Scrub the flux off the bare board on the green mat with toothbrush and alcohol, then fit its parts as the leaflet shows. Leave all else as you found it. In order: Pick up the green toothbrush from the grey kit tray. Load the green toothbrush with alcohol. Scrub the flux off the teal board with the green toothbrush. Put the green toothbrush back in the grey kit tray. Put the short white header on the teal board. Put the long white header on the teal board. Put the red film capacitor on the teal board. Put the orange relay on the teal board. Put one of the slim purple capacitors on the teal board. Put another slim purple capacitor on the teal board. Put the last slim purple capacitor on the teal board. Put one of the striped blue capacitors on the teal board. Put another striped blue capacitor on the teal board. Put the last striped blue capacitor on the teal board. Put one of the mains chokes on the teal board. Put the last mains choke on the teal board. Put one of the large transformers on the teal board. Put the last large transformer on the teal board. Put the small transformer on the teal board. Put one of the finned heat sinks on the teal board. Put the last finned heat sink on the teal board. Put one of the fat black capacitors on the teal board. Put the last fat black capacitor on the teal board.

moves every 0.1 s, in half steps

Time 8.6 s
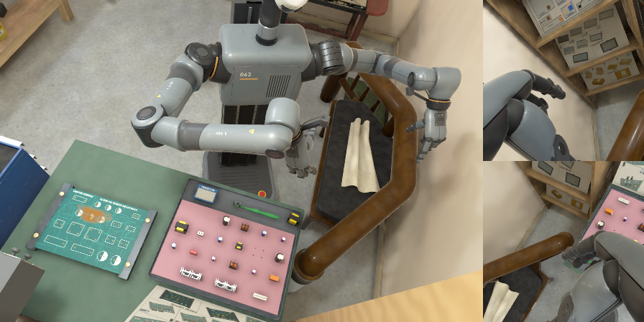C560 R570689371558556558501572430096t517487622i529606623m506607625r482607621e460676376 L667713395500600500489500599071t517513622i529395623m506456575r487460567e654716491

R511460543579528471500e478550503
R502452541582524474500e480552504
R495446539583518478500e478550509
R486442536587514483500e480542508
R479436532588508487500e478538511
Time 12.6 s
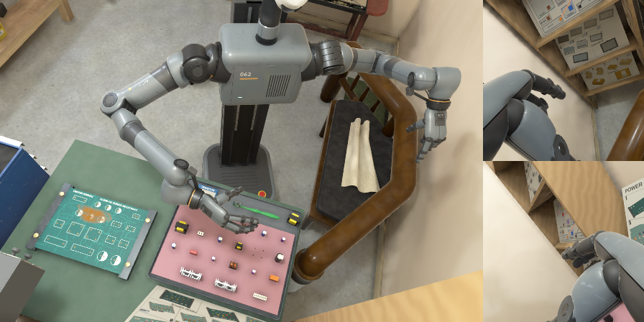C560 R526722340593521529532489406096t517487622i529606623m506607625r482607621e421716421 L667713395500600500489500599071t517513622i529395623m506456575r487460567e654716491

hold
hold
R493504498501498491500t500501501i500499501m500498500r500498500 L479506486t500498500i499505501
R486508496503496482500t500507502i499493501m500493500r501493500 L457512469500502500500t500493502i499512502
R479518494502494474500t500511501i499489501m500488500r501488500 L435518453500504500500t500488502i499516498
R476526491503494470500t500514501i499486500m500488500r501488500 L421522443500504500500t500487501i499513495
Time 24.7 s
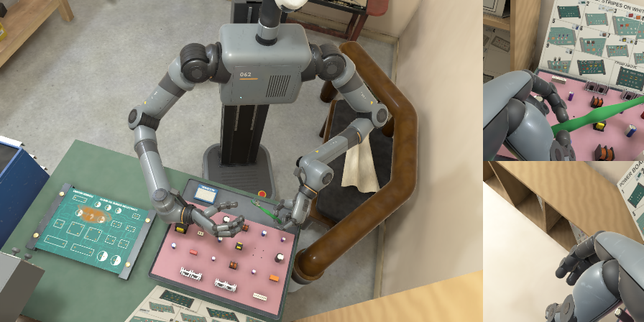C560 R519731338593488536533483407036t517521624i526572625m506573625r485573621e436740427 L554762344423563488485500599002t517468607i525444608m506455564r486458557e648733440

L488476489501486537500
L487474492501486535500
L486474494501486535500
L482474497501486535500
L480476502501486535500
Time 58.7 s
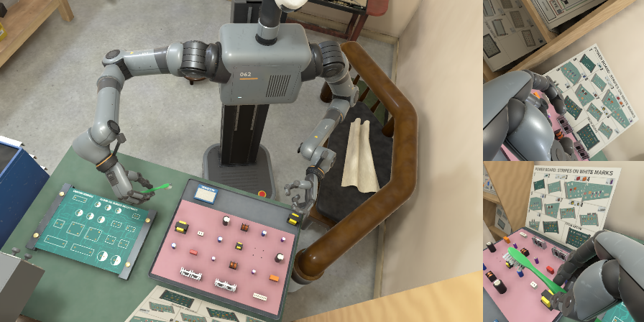C560 R453736356568572513514505401007t517534623i525559624m506557625r487555621e415712463 L563745355407500464465479591018t517477607i526430609m506456575r487460567e633748476

R601490475500496475500e498508467
R601492475500496475500
R602494477500496475500
R602494477500496475500
R602494479500494475500
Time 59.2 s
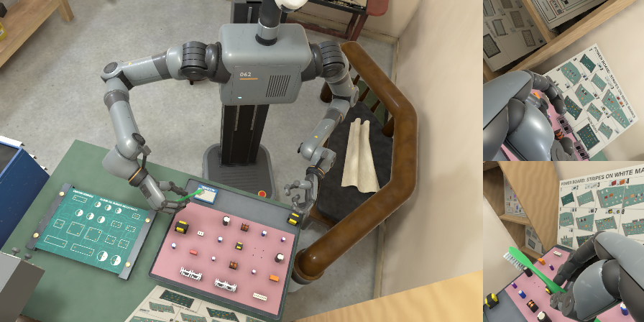C560 R481733349582554518520502402007t517534623i525559624m506557625r487555620e415716452 L563745355407500464465479591018t517477607i526430609m506456575r487460567e633748476

R605496480499494475500
R603498480500496473500e519534452
R603498482499496471500
R607498486501496470500
R606500490501494470500
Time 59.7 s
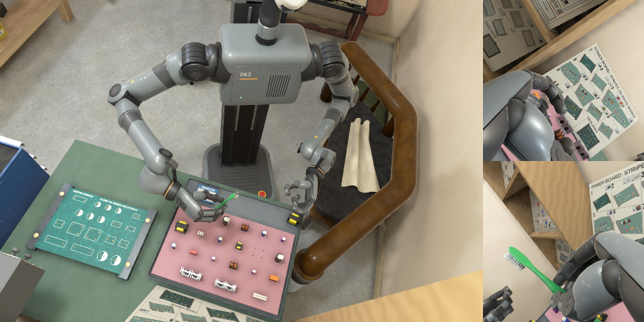C560 R510731344592532523525497403007t517534623i525559624m506557625r487555620e421726438 L563745355407500464465479591018t517477607i526430609m506456575r487460567e633748476

R605502494501494468500
R602502497500494466500
R589504502501494468500
R571504507500496473500
R551504509500496479500
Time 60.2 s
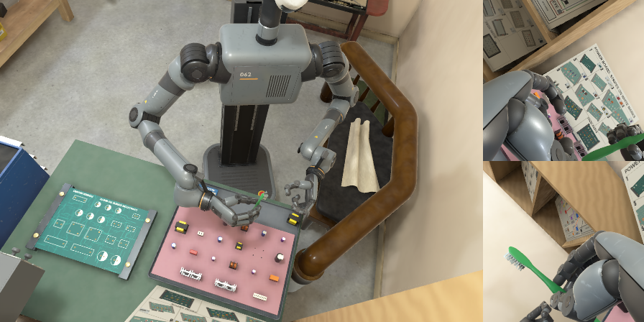C560 R535731344595505530530490405007t517534623i525559624m506557625r487555620e437743430 L563745354407500464465479591018t517477607i526430609m506456575r487460567e633748476

R531502507502498485500
R516502503501500491500
hold
R498500501500500500500
R498500501
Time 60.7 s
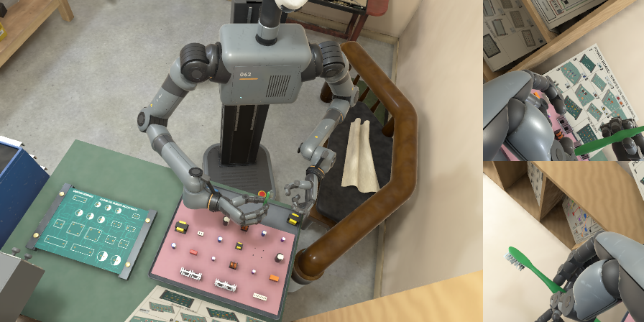C560 R539731345595498531530488405007t517534623i525559624m506557625r487555620e442746431 L563745355407500465465479591018t517477607i526430609m506456575r487460567e633748476

Rt503528488 L496500499t500498500i500503500
L479500492502498499500i500502500
L455498483502496499500t500496499i500504499m500500498r500500498
L432496475502496499500t500501500i500501500m500500501r500501500
L420498471502496499500t500499500i500502500m500500499r500500499e413542469
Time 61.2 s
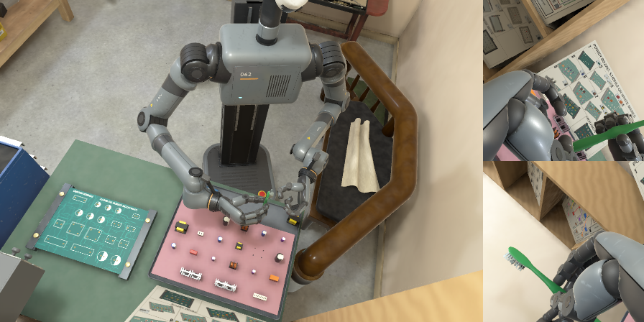C560 R539731346595498531530488405007t517534623i525559624m506557625r487555620e442746431 L554745351407500463464478590013t517475607i526433608m506456574r487460566e623754472

L429498474t500500501i500500501m500500501r500500501e426530471
L448498481t500499500i500501500e447520477
L467498487i500499500e466512484
L481500491e478506490
L490500495e488502495
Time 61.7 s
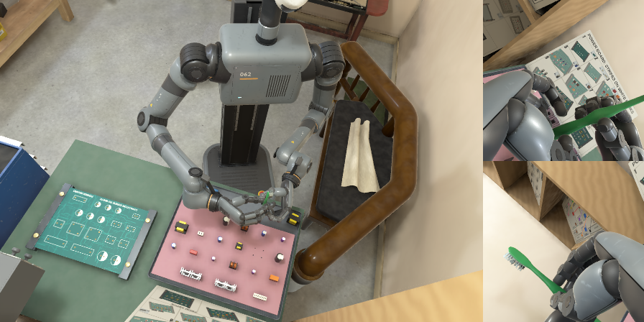C560 R539731345595498531530488405007t517534623i525559624m506557625r487555620e442746431 L541745346408500462462477590013t517474607i526433609m506456575r487460567e610759467

L496500499e497502499
Le500502500
hold
Lt500498500i500503500
L497500497498500501500t500496500i500505500
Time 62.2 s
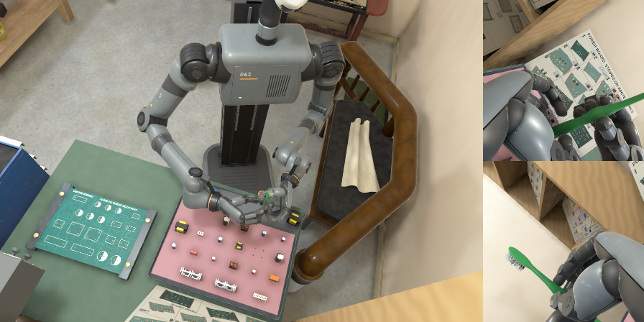C560 R539731346595498531530488405007t517534623i525559624m506557625r487555620e442746431 L541745346408500462462478590011t517473607i526434609m506456575r487460567e609760467

L494500495
Lt500497500i500505500
Li500505500
Rr500498500 Lt500498500i500505500
Lt500498500i500505500
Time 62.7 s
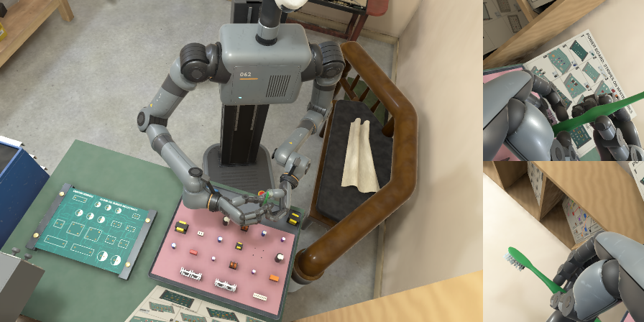C560 R539731345595498531530488405007t517534623i525559624m506557625r487555621e442746431 L540745346408500462462478590004t518469607i525442609m506456575r487460567e608760466

Lt500497500i500505500
Lt500500499i500501499
Lt500498498i500503497m500500498r500500498
Lt501495497i500505496m500500497r500500497
Rt503528488r500496499 Li500504497m500500497r500500497
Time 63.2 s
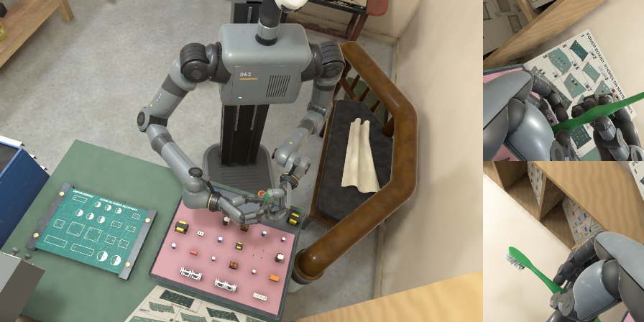C560 R539731346595498531530488405007t517534623i525559624m506557625r487555621e442746431 L540745345408500462462478590002t518468606i525444608m506456573r487460564e608760466

Lt501494499i500506498m500500497r500500497
Lm500500497r500500497
Lm500500497r500500497
Rt502522492i499487495m500492496r500497499 Lm500500497r500500497
Rt501508498i500496499m500497499r500499500
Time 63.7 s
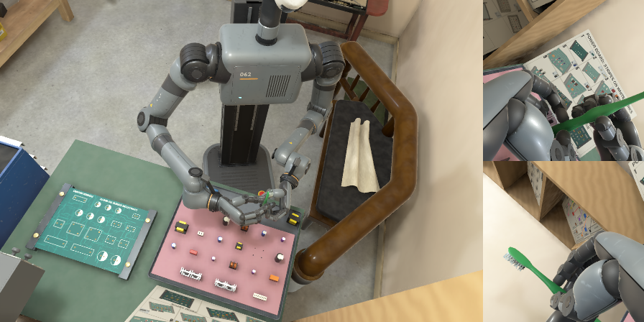C560 R539731345595498531530488405008t517534623i525559624m506557625r487555621e442746431 L540745345408500462462478590002t517468607i525444609m506456568r487460560e608760466

Rt500499500i500501500m500501500r500501500 Lm500500497r500499497
Ri500501500r500502500
Rt500499500i500502500m500502500r500502500 Lm500500497
Rt500499500i500502500m500503500r500503500 Lm500499498r500499499
Rt500495500i501506500m500507500r499507500
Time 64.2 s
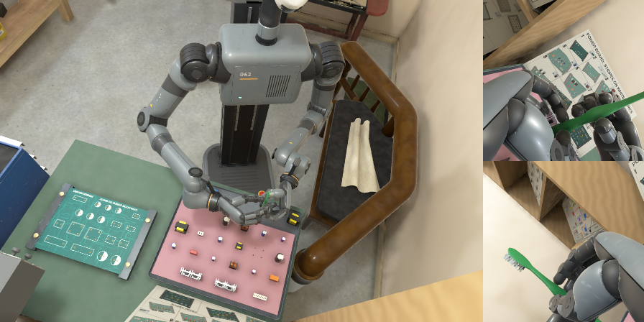C560 R539731346595498531530488405014t517531624i525562625m506561625r486558622e442746431 L540745345408500462462478590002t517468607i525444609m506455564r487458557e608760466

Rt500493500m500507500r499508499
Rt500496500r499508500
hold
R498500501r500502500
R489500497 L509502501
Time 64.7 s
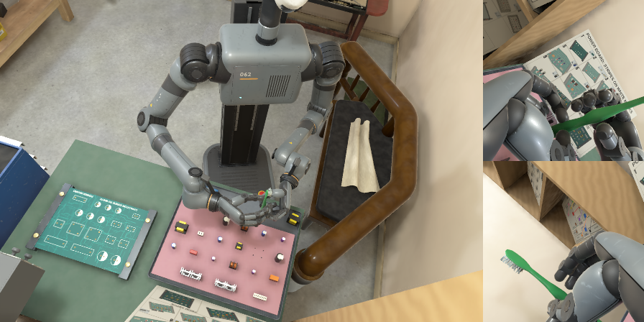C560 R539731345595498531530488405024t517526624i525567625m506567625r486567621e442746431 L540745346408500462463478590002t517468607i525444609m506455564r487458557e608760466

R474500491 L515504502
R454504487501500502500e487490506 L515504502500502492500
R438506484500502506500e477484507 L512504498500506481500
R443504486499506517500 L511508496502510472500
R460502492501510529500 L513512496503512468500
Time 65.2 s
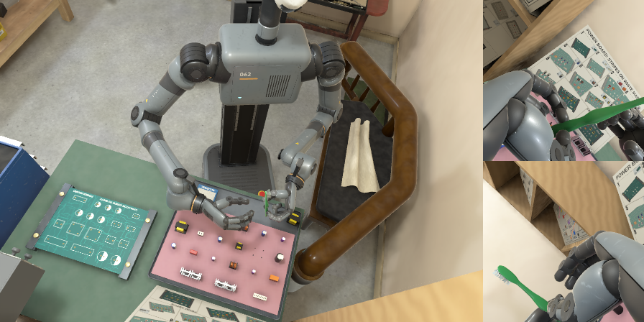C560 R526732342596506527528491404024t517526624i525567625m506567625r486567621e437743433 L544747345407515466464483592002t517468607i525444609m506455564r487458557e618757462

R469500493503512535500 L516512497502512466500e574468454
R469500495503512535500 L518514497501512464500e569464453
R469502495501512535500 L516518497501510464500e562462456
R470502497501512535500 L512520498502510466500e552462459
R470502497501512535500 L512520498502512466500e544462459
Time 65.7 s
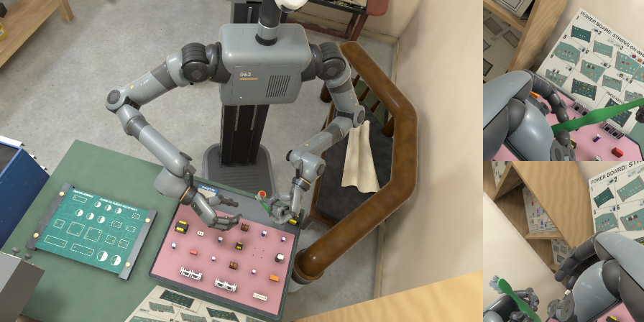C560 R517734340591538517518500402024t517526624i525567625m506567625r486567621e421723432 L548753345414544476470493595002t517468607i525444609m506455564r487458557e635748451

R472504496503512535500 L513522500503512463500
R472506496503512535500 L511524503503512463500
R470506497501512535500 L508526504501512464500
R470506497500512534500 L506528506501512464500
R470508497502514533500 L507528508503512463500
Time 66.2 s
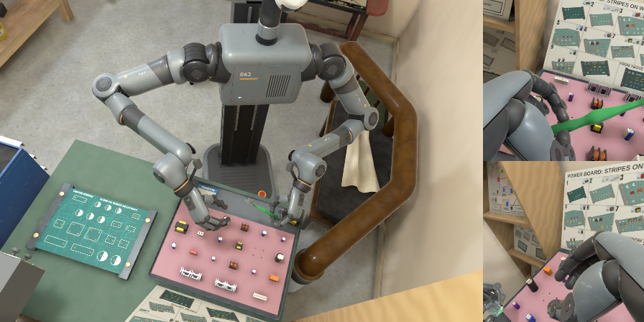C560 R509737339576565508506506400024t517526624i525567625m506567625r486567621e415708431 L551761346431571486480500598002t517468607i525444609m506455564r487458557e642740441

R472510496503514535500 L505528509504512465500
R472510496501512535500 L504530511502512466500
R472510498501512535500 L502530514501512464500e505480469
R471512501503512535500 L501530516501512464500
R472512498503512535500 L499530517502512466500
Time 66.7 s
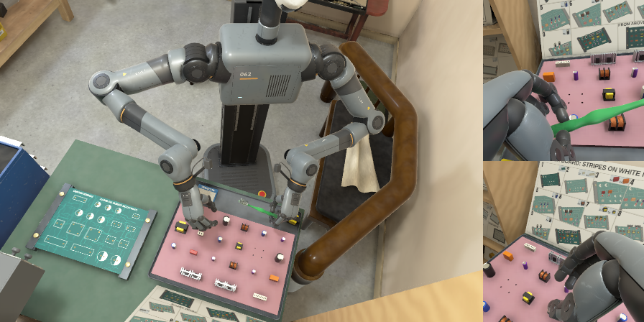C560 R500740338552586502492508401024t517526624i525567625m506567625r486567621e414702429 L553770350457590493491503600002t517468607i525444609m506455564r487458557e644735433

R472514498501512537500 L497532518504512465500
R472514498501512537500 L495532518503512463500
R472516498503512535500 L495532518501512464500
R473516500503512535500 L493532519502512466500
R473516500502512533500 L495532516503510468500
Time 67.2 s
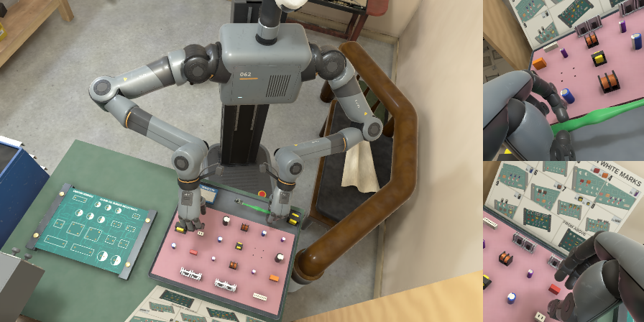C560 R491745338521598500478504403024t517526624i525567625m506567625r486567621e416702422 L553779355487599498503502600002t517468607i525444609m506455564r487458557e640734426

R475516500501510531500 L494534514502508472500e481500472
R479514500500508527500 L495534512502506480500
R484510501500506521500 L499532509501504491500
R490508501500506515500 L500530506
R496504501500504508500 L499522504500500500500
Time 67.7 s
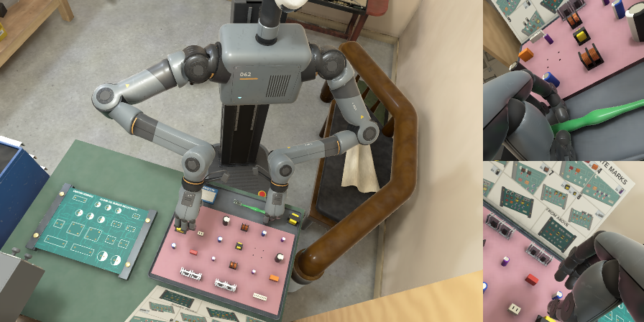C560 R486748338501600500471500404024t517526624i525567625m506567625r486567621e418704417 L552787358500600499507501600002t517468607i525444609m506455564r487458557e636736423

R498502501 L501512502
L500504500
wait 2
Rt500499500i500502500
Rt500491501i501512502m500507501r500495497
Rt500478502i502523502m500520502r501482485
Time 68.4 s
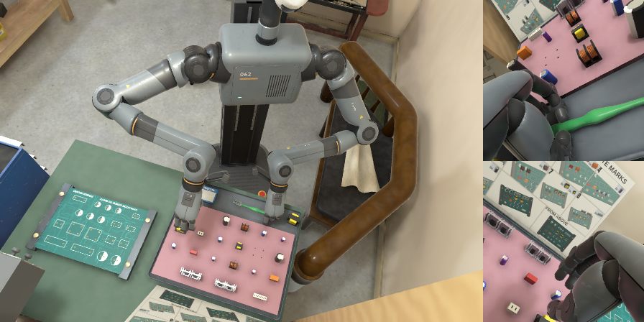C560 R486748338500600500471500404030t517524624i526571626m506568625r486566620e419704417 L552788358499600499507501600002t517468607i525444609m506455564r487458557e636736423

Rt500468500i503532499m500528502r502473465
Rt500471497m500529499r501481456
Ri501515496m500521497r500493465
Rr500499485
Rr500500494
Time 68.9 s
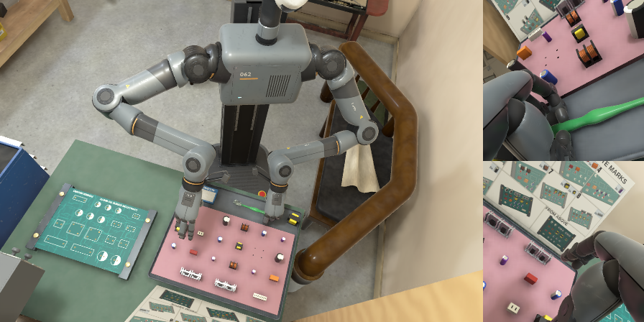C560 R486748338500600500471500404096t517488622i529603625m506606625r487540570e419704417 L552788358499600499507501600002t517468607i525444609m506455564r487458557e636736423

Rr500501497
hold
hold
hold
hold
hold
Li500506496r500499500
hold
hold
hold
L500500500
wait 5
Rt500509502i500499500m500497500 Lt501496499i499505497
Rt500514502i499494500m500491500 L500500500t501499499i500502499
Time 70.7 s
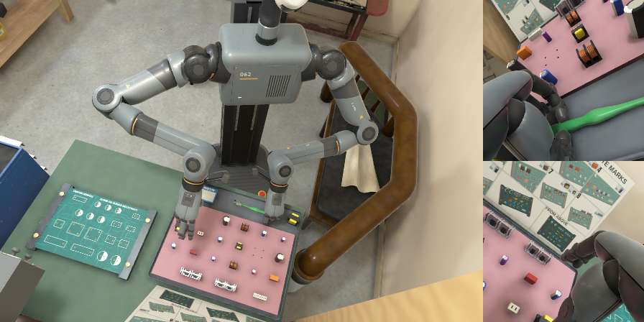C560 R486748338500600500471500404096t517489622i529601625m506606624r487540567e419704417 L552788358499600499507501600002t517468607i525444609m506455564r486457557e636736423

Rt500516501i499490500m500488500 Lt500501500i500499500
Rt500512500i499492499m500488500 Lt500501500
Rt500510500i499492499m500488500 Lt500502500i500498500
Rt500512500i499490500m500488500 Lt500503500i500497500
Rt500515500i499489500m500488500 Lt500506500i501492500m500500502r500501501
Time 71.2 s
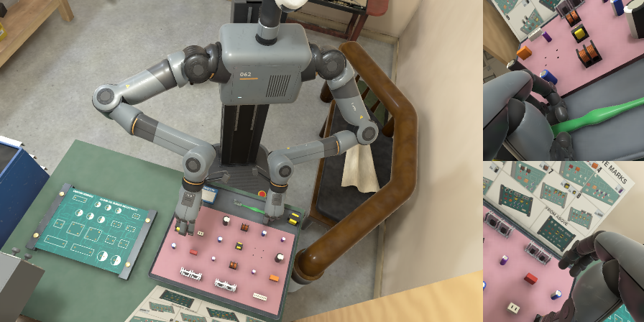C560 R486748338500600500471500404059t517511624i527586625m506587624r487540567e419704417 L552788358499600499507501600006t517471607i525442609m506455564r486457557e636736423

Ri499489500m500488500 Lt500504500m500501505r500501505
Rt500503500i499489500m500488500 Lt500501500m500500506r500503507
Rt500501500i499495500m500495500 Lt500501501m500500506r500502507
Rt500498500i500499500m500500499 Lm500500505r500501505
Rt501508498i500496499m500497499r500500499 Lm500501504
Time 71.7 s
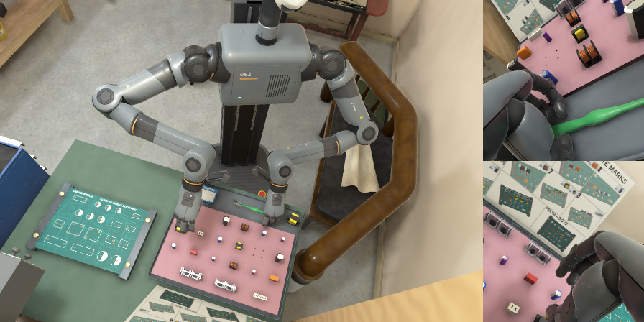C560 R486748338500600500471500404037t517520624i526574625m506574624r487540567e419704417 L552788358499600500507501600011t517473607i526435609m506456572r487460565e636736423

Rt500502500i500498500m500498501r500499500
Rt500505499i500497499m500498500r500499500 Lm500500502
Rt501511498i499493499m500495499r500500498
R502506499t500499500i500501500m500499500r500501500 L500490500t501501501
R504512499i500502501m500501501 L497476499
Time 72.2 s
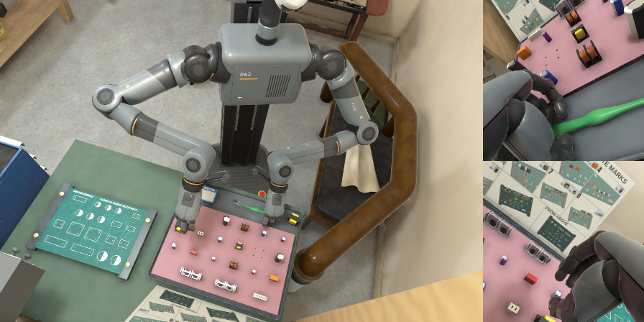C560 R486749338500600500471500404022t518529622i525567624m506569624r487540565e419704416 L552788358499600500507500600011t517473608i526435609m506456575r487460566e636736423

R506518498 L497454497
R508524498i500501500r500500501 L501436496t500499500
R506526498 L517422495500496500500t499499499e516472484
R506526498 L538416494500490500500
R506524498 L563426495500488500500
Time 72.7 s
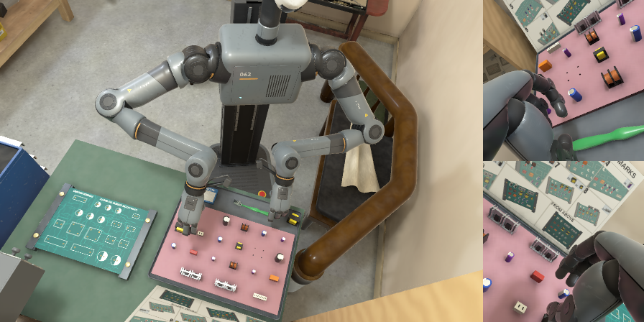C560 R487755337500600500471500404031t517523623i526571625m506571625r487541567e420708416 L556770356499600499504501600011t517473608i526435609m506456575r487460566e639731420

R506524500 L580440496500488500500
R504526501 L592454499502486499500
R504526499 L599464501501486497500e556452545
R502526499 L599472501499488498500
R502526499 L598474499500488500500
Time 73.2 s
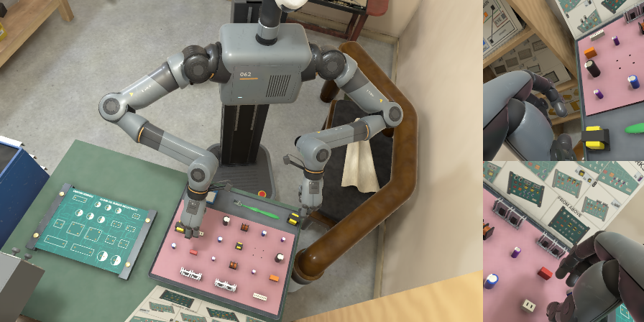C560 R488762337500600500471500404031t517523623i526571624m506571625r487541567e422712416 L580758356499600499492501600011t517472607i526435609m506456575r487460566e654719432

R502524499 L602476499502486499500
R502524499 L602476499502486499500
R502526499e502504499 L601478500500488500500e535428558
R500526500 L601478500499488498500
R500522500 L601476500499486498500
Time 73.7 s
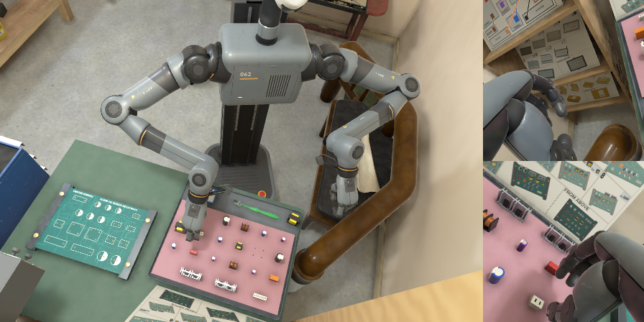C560 R489769337500600500471500404031t517523623i526571624m506571625r487541567e423714416 L608752355500600499480500598011t517472607i526435609m506456575r487460566e664702448

R500520500 L601476500500486500500
R500516500 L602476499500486500500
R500510500 L601478500500488500500e497404537
L590480499500488500500e492406530
R500502500 L575482500500490500500e484408516
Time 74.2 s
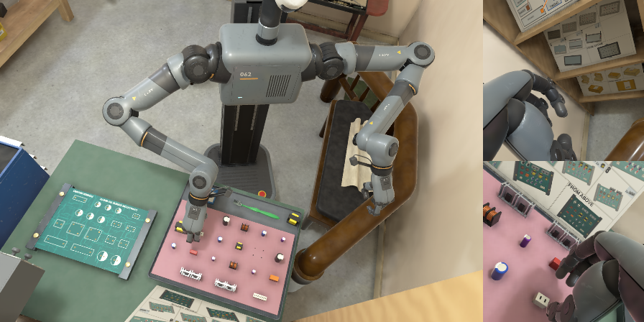C560 R489772337500600500471500404031t517523623i526571624m506571625r487541567e423716416 L634746355499600499468500595011t517472607i526435609m506456575r487460566e665678459

L559484500500492500500e482422508
L542488500499494498500e484444503
L521496500
L508498500
hold
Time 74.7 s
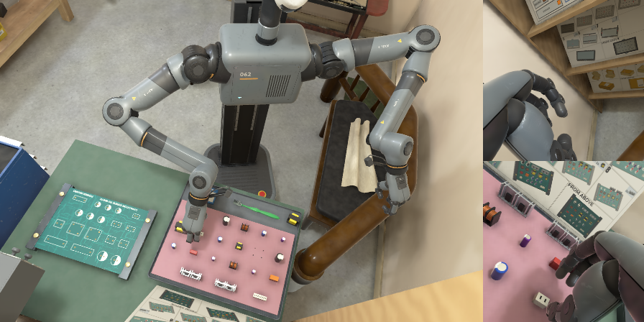C560 R489772337500600500471500404031t517523623i526571624m506571625r487541567e423716416 L644743355500600499465501594011t517472607i526435609m506456575r487460566e662665460

hold
hold
hold
R507520502t500504500i500496500m500495500
R513540502503500501500
R511544501t500504500i500496500m500494499
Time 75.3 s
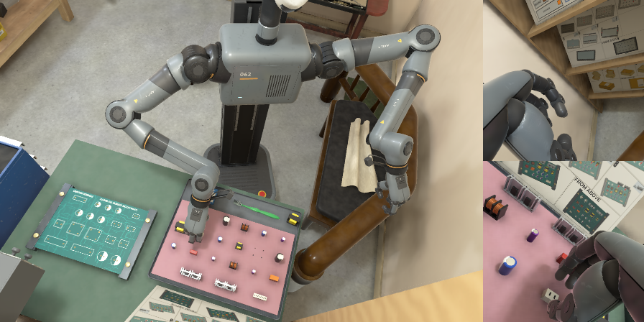C560 R491778337500600501471501404024t517526623i525567625m506567625r487541567e425719415 L644743355500600499465501594011t517472607i526435609m506456575r487460566e662665460

R504534499t500503500i500496500m500494499
R500522500t500503500i500496500m500495500
R498510501t500503500i500495500m500496500
R500504500t500503500i500495500m500496500
Rt500503500i500495500m500495500
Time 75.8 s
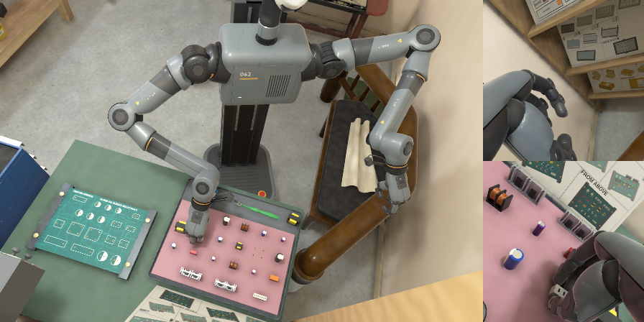C560 R491782337500600501471501404013t517531623i525561625m506559624r487541567e426721416 L644743355500600499465501594011t517472607i526435609m506456575r487460566e662665460

Rt500503500i500495500m500496500
Rt500504500i500495500m500495500
Rt499500500i500499500m500499500
Rt500506498i500498498m500498498r500500499
Rt501512496i500495498m500495497r500500497
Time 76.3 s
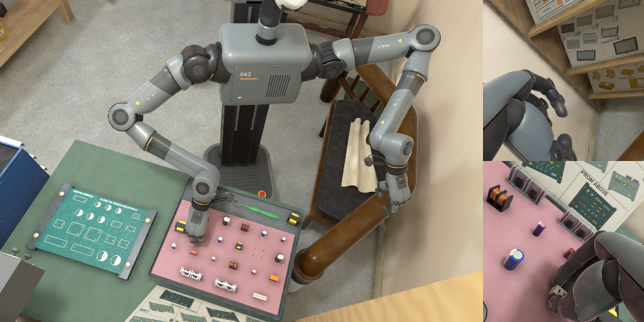C560 R491782337500600501471501404009t517532623i524558624m506556624r487541566e426721416 L644743355500600499465501594011t517472607i526435609m506456575r487460566e662665460

Rt502516495i499493498m500493497
Rt502514496i499493498r500500497
R500492500t502514496i499492497m500493497r500500497
R500484500r500500497
R501470502r500500497
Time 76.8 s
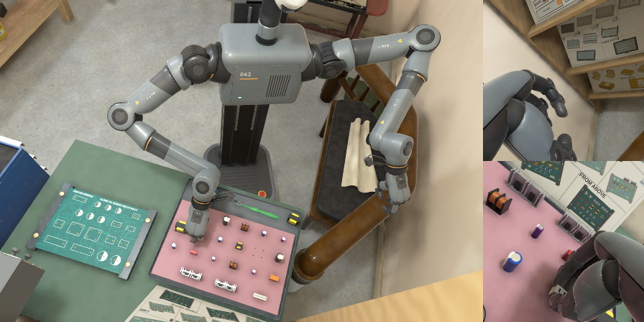C560 R491780337500600501471501404007t517533623i524557624m506556624r487541561e426721416 L644743355500600499465501594011t517472607i526435609m506456575r487460566e662665460

R496456501
R484440501r500501497e480462502
R468436504e468446512
R439448505
R415466503r500501498
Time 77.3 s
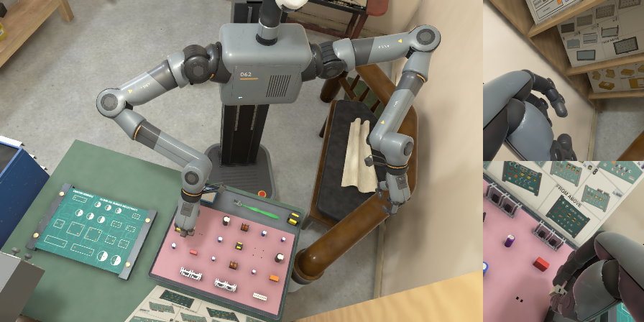C560 R481766338500600501471501404007t517533623i524557624m506556624r487542558e419710419 L644743355500600499465501594011t517472607i526435609m506456575r487460566e662665460

R404482507500498500500
R401494512
R402500516
R402500520e487384546
R403500526
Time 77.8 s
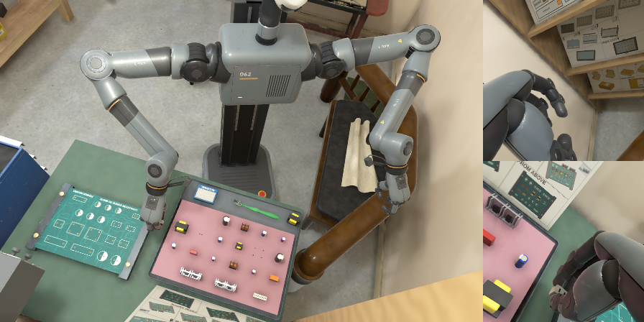C560 R454764342500600500472500404007t517533623i524557624m506556624r486542556e412684433 L644743355500600499465501594011t517472607i526435609m506456575r487460566e662665460

R406502529
R410512534
R415524537502498499500
R436540530
R460550521
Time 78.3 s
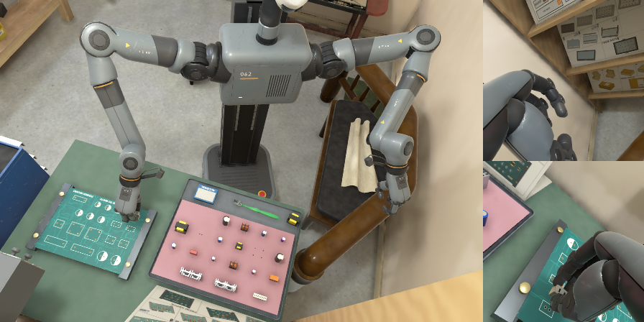C560 R433771351500600501472501404007t517533623i524557624m506556624r486542556e417661436 L644743355500600499465501594011t517472607i526435609m506456575r487460566e662665460

R480546510
R490532503
R498516501
hold
hold
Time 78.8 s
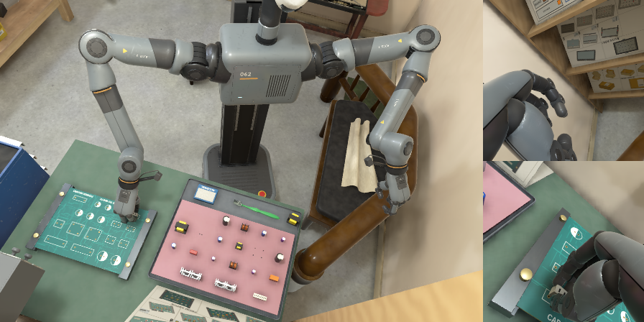C560 R432777352500600501472501404007t517533623i524557624m506556624r486542556e414668437 L644743355500600499465501594011t517472607i526435609m506456575r487460566e662665460

R502500499
hold
R500500500
hold
R501504502501494502500
R501508504499488504500
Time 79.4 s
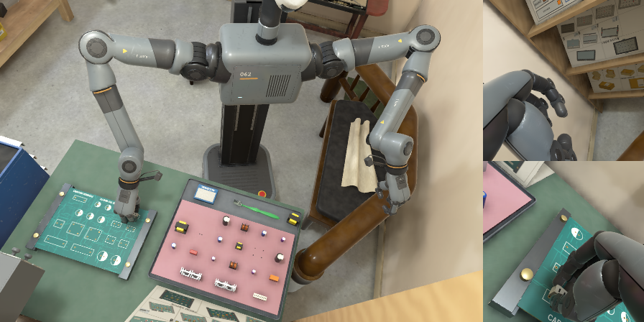C560 R432777352500600501474501403007t517533623i524557624m506556624r486542556e414668437 L644743355500600499465501594011t517472607i526435609m506456575r487460566e662665460

R501508502499490504500
R500506500
R499504498
hold
R500502500
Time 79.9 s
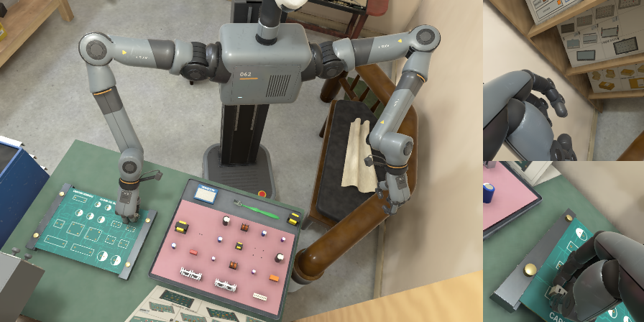C560 R432778352498600501478501402007t517533623i524557624m506556624r486542556e413670437 L644743355500600499465501594011t517472607i526435609m506456575r487460566e662665460

R500504500
hold
hold
hold
R500502500t501507498i500496499m500496498
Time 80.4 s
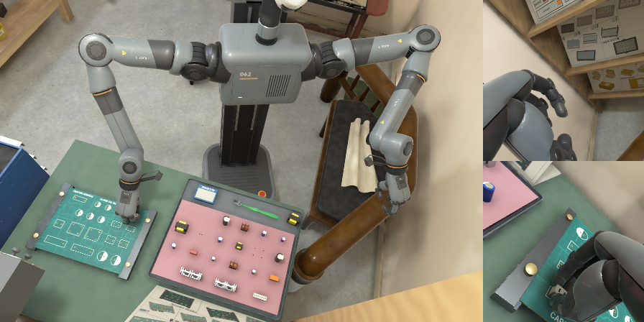C560 R432779352498600501478501402007t517533623i524557624m506556624r486542556e413671437 L644743355500600499465501594011t517472607i526435609m506456575r487460566e662665460

R500504500t500501500i500499500m500499500
R500504500t500499500i500501500m500501500
Rt500499500i500502500m500502500
Rt500498500i500502500m500503500
R501498502t500498500i500503500m500503500
